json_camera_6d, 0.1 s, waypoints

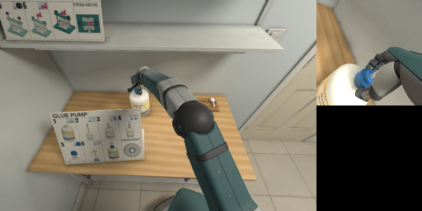R -124 -97 842, 2 56 83, -49 -72 49, 52, tips 15 13 124, 21 80 126, 4 80 125. Base. Head 34 50. Camera 779, 0 -64 -77
{"arm": {"position": [-0.124, -0.097, 0.842], "rotation": [-0.869, 0.420, -0.262, -0.494, -0.715, 0.494], "gripper": 0.052, "thumb": [0.015, 0.013, 0.124], "index": [0.021, 0.080, 0.126], "middle": [0.004, 0.080, 0.125]}, "base": [0.000, 0.000, 0.000], "head": [0.593, 0.875]}

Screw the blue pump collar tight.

{"arm": {"position": [-0.126, -0.094, 0.842], "rotation": [-0.575, 0.804, -0.149, -0.796, -0.508, 0.328], "gripper": 0.053, "thumb": [0.016, 0.013, 0.124], "index": [0.021, 0.081, 0.126], "middle": [0.004, 0.080, 0.125]}, "base": [0.000, 0.000, -0.001], "head": [0.590, 0.873]}
